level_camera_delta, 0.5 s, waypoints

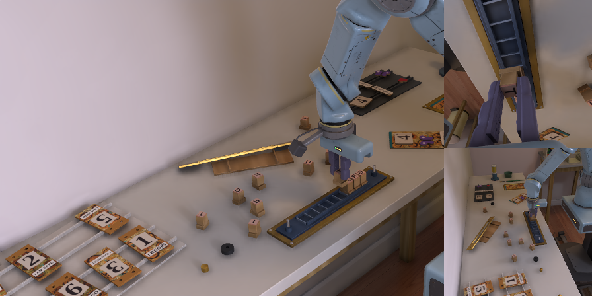R 157 714 1104, 0 100 1, -64 0 77, 16. Camera 788, -5 50 86, 99 11 0

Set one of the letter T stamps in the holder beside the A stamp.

R500530500500500500484
